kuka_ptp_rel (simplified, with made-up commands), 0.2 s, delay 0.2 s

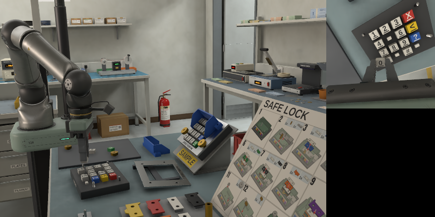R joints 6 46 35 82 -29 61 -38, 615 168 73, 0 0 -100, 96 -28 0, 20. Torso joints 500. Base. Camera 1634 119 428, -94 28 -21, 29 96 -3

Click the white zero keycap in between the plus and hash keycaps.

PTP_REL {A1 0.40, A2 2.00, A3 1.13, A4 -2.36, A5 -1.71, A6 0.83, A7 -5.11}
GRIP(9.0)
